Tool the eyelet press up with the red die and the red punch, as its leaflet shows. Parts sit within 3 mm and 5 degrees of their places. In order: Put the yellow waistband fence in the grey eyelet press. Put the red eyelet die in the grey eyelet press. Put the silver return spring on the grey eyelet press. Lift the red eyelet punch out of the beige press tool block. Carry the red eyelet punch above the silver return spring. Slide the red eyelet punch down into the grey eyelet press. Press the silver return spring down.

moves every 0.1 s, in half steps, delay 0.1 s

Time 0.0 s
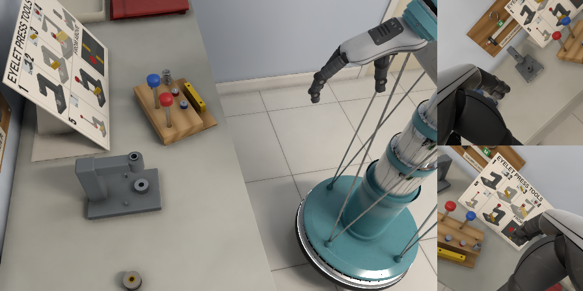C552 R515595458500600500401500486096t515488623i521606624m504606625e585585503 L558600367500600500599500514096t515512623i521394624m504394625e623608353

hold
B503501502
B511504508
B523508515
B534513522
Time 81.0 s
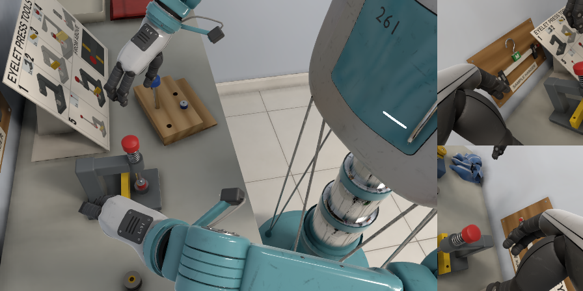C552 R463619382474596507438489423052t515513624i524581626m506581625e512574467 L471623315484592536591527470096t515512623i521394624m504394625e571593280

hold
hold
hold
hold
hold
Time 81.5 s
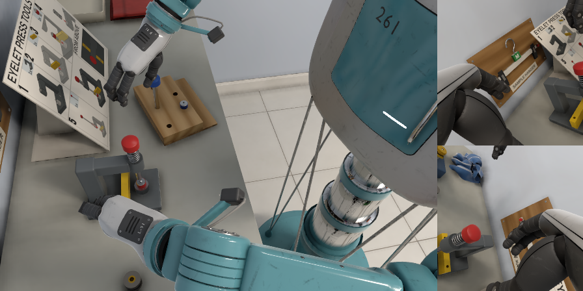C552 R463619382474596507438489423052t515513624i524581626m506581625e512574467 L471623315484592536591527470096t515512623i521394624m504394625e571593280

done
